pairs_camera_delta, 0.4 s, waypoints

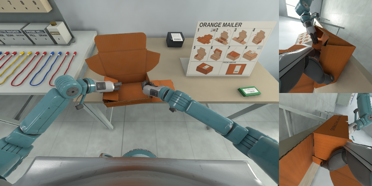R 53 -52 575, -1 -50 86, -100 1 -1, 0, tips 13 38 124, 20 51 124, 4 53 125. L -164 -29 564, -6 -4 100, -99 12 -6, 62, tips 14 -15 124, 22 -91 125, 1 -93 124. Base. Head 1 57. Camera 500, 0 -55 -84

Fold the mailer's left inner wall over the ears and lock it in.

R: position x=+2 y=+5 z=+8 rotation rx=+2.4 ry=+0.1 rz=+0.0 thumb thumb_x=+2 thumb_y=+9 thumb_z=-3 index index_x=+0 index_y=-4 index_z=-1 middle middle_x=+0 middle_y=-3 middle_z=-1 | L: position x=+3 y=-5 z=-3 rotation rx=-1.2 ry=-0.8 rz=+0.9 grip=+6 thumb thumb_x=-1 thumb_y=+4 thumb_z=+0 index index_x=+0 index_y=-3 index_z=+0 middle middle_x=+0 middle_y=-4 middle_z=+0 | base forward=+0 left=+0 turn_left=+0.0
